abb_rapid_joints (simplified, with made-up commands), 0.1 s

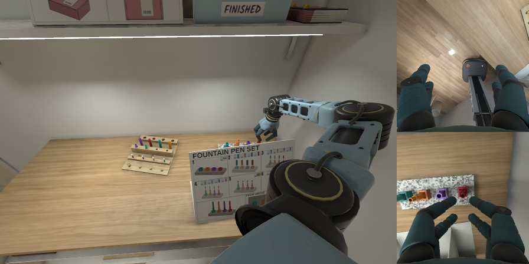R joints 78 103 -103 72 -82 60 -77, 275 -718 135, 9 -11 -99, -71 -70 2, 21, tips 19 -18 131, 19 19 131, -19 18 131, -19 -19 131. L joints 116 43 -101 86 -71 98 -47, 508 212 387, 0 0 -100, 0 -100 0, 112, tips 19 66 131, 19 -66 131, -19 -66 131, -19 66 131. Torso joints 774. Base. Head -46 41. Camera 110 -64 682, 52 -54 -66, -72 -70 0
T_ROB_R: MoveAbsJ [78.5,103.1,-102.9,71.6,-82.3,60.2,-77.3], v10, fine, tool0;
T_ROB_R: g_MoveTo 21.1;
T_ROB_R: Set_thumb [18.6,-18.4,131.3];
T_ROB_R: Set_index [18.6,18.9,131.0];
T_ROB_R: Set_middle [-18.6,17.9,131.1];
T_ROB_R: Set_ring [-18.6,-18.6,130.9];
T_ROB_L: MoveAbsJ [116.1,42.6,-100.8,86.3,-71.4,98.3,-46.7], v10, fine, tool0;
T_ROB_L: g_MoveTo 111.7;
T_ROB_L: Set_thumb [18.6,66.1,131.0];
T_ROB_L: Set_index [18.6,-66.1,131.0];
T_ROB_L: Set_middle [-18.6,-66.1,131.0];
T_ROB_L: Set_ring [-18.6,66.1,131.0];
Set_torso [774.3];
Set_base [0.0,0.0,0.0];
Set_head [-45.8,41.3];

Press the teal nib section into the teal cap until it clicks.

T_ROB_R: MoveAbsJ [78.4,103.4,-102.2,72.9,-83.5,60.6,-75.8], v80, fine, tool0;
T_ROB_R: Set_thumb [19.1,-18.4,131.5];
T_ROB_R: Set_index [18.6,19.4,131.5];
T_ROB_R: Set_middle [-18.6,18.3,131.2];
T_ROB_R: Set_ring [-18.6,-17.9,131.3];
T_ROB_L: MoveAbsJ [115.6,42.8,-100.9,85.3,-71.6,98.1,-47.9], v60, fine, tool0;
Set_base [15.2,16.2,0.5];
Set_head [-45.7,41.3];
